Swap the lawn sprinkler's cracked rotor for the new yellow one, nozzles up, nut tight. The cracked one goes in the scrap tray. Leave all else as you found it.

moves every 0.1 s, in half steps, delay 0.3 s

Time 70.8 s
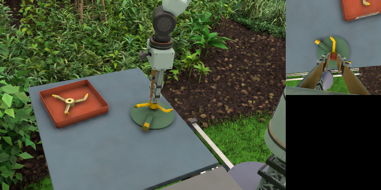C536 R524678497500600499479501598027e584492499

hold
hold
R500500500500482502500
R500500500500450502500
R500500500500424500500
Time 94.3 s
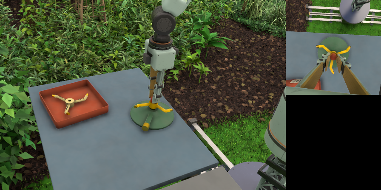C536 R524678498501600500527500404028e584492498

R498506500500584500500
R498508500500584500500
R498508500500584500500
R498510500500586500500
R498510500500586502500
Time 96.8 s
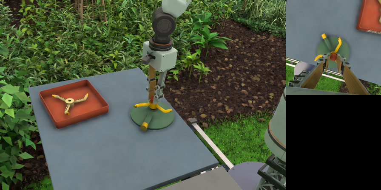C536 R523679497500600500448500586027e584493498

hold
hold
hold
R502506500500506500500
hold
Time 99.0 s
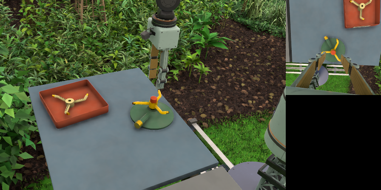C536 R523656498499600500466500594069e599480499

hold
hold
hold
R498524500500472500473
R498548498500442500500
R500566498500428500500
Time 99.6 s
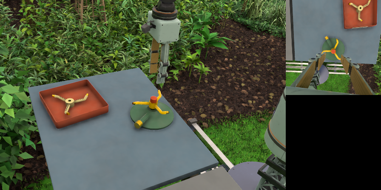C536 R524649498500600500466500594069e603477499

R500564500500428500500
R500564500500428502500
R498566500500432502500
R502564500500444502500
R500560500500462500500
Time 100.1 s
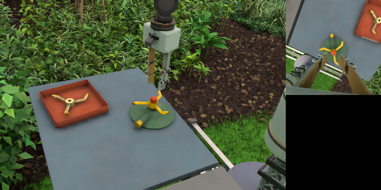C536 R524661497501600500427501568045e595483499

R502546500500480500500
R500532500500494502460
R500516500500500502460
R500506500500502502460
R500500500500502500463
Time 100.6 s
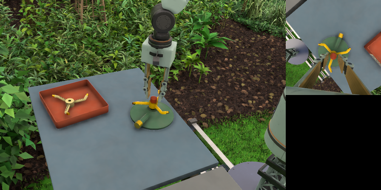C536 R523677497501600500405501531042e585492498

R500498500500500500500
hold
hold
hold
hold
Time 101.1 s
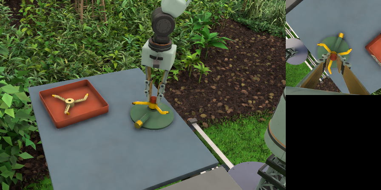C536 R523679497500600500405500531028e584493498

hold
hold
hold
hold
R500496500
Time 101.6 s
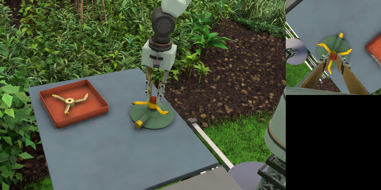C536 R523679497500600500405500531027e584493498

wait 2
R500496500500520500500
R500496500500542500500
R500496500500564500500
R500496500500578500500
R500496500500584500500
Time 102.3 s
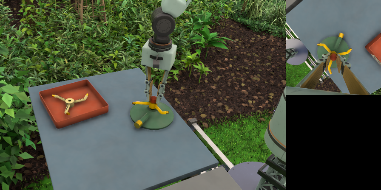C536 R523679497500600500406500535027e584493498

R500496500500582500500
R500496500500570500500
R502496500500556500510
R502496500500534500506
hold
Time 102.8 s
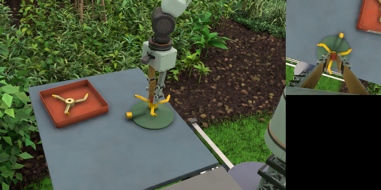C536 R523679497500600500448500586027e584493498

hold
R500500500500500500511
hold
hold
hold
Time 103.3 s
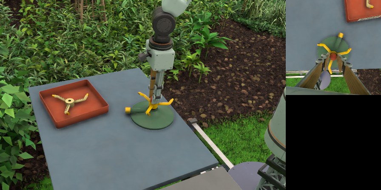C536 R524678497500600500473500596033e584492498

R500498500
R500480500
R500454500500500500525
R500426500
R500412500
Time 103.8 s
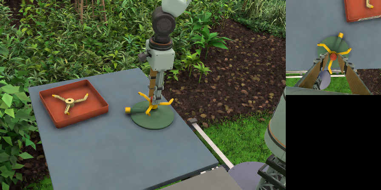C536 R523678497500600500473500596045e584492498

R500410500
R500412500
R500430500
R500448500
R498474500
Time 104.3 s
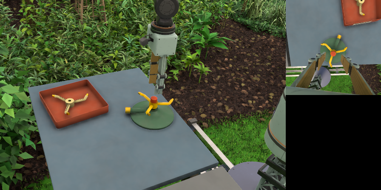C536 R523660497499600500473500596070e596482499

R500492500
hold
hold
hold
hold
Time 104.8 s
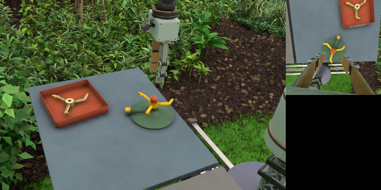C536 R523648497500600500473500596070e603477499

hold
R500502500
hold
hold
hold
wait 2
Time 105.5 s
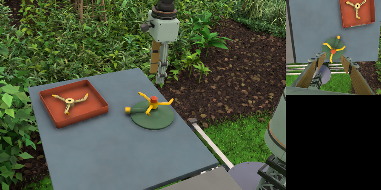C536 R523649497500600500473500596070e603477499

hold
hold
hold
hold
hold
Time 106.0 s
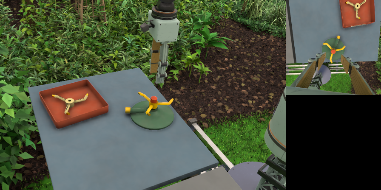C536 R523649497500600500473500596070e603477499

hold
hold
hold
hold
hold
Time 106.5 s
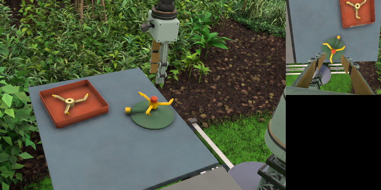C536 R523649497500600500473500596070e603477499

done
